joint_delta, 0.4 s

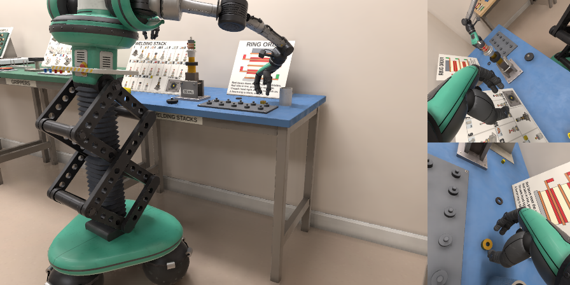R joints 85 55 -101 53 137 -63 -89, 559 -384 804, 0 0 -100, 34 94 0, 39, tips 15 19 125, 23 74 125, 6 73 125, -10 41 66, -21 39 60. L joints 74 61 -48 101 112 -90 -50, 454 215 1041, 0 0 -100, 0 100 0, 36, tips 15 -21 124, 24 -73 126, 6 -72 125, -10 -40 66, -21 -39 60. Torso joints 240. Base. Camera -790 -1147 1049, 76 58 -30, 61 -79 -1

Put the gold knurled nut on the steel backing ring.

R492496502493502504494497t500503500i500498500m500499500r500500500l500499500 L501498499498498498501499t500500500r500500500l500500500 B500500500
